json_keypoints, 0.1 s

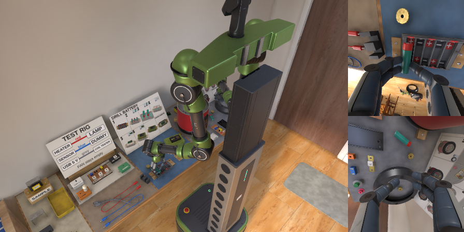R 394 -445 162, 24 -12 -96, 94 29 20, 25, tips 0 -22 145, 12 21 146, -12 20 146. L 267 290 55, -8 16 -98, -2 -99 -16, 12, tips 0 14 144, 12 -15 146, -12 -15 146. Base. Camera -552 834 1409, 57 -48 -67, -66 -75 -2
{"right": {"points": [365.3, -430.3, 277.7, 373.0, -451.2, 157.6, 415.4, -438.0, 166.6], "thumb": [0.0, -22.0, 145.5], "index": [11.5, 20.5, 146.4], "middle": [-11.5, 20.4, 146.3]}, "left": {"points": [276.8, 270.5, 172.6, 266.5, 274.4, 52.0, 267.1, 305.6, 57.2], "thumb": [0.0, 14.1, 144.0], "index": [11.5, -14.5, 146.0], "middle": [-11.5, -14.6, 146.0]}, "base": [0.0, 0.0, 0.000]}

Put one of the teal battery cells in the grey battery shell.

{"right": {"points": [365.5, -430.2, 277.6, 372.9, -451.2, 157.5, 415.9, -437.9, 166.5], "thumb": [0.0, -22.3, 145.5], "index": [11.5, 20.9, 146.5], "middle": [-11.5, 20.6, 146.5]}, "left": {"points": [277.2, 269.0, 166.3, 268.0, 278.9, 46.6, 268.3, 298.7, 49.9], "thumb": [0.0, -2.6, 136.4], "index": [11.5, 1.7, 139.1], "middle": [-11.5, 1.6, 139.1]}, "base": [-0.2, 0.1, 0.000]}
